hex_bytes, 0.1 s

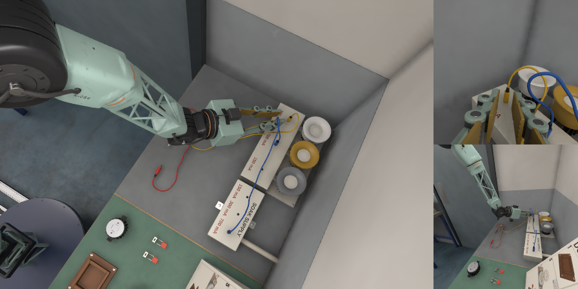R 227 871 396, 89 37 26, 28 -1 -96, 24. Base. Camera 969, 4 94 33, 100 -4 0

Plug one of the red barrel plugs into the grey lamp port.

80E7F87528237477BEC03800800800
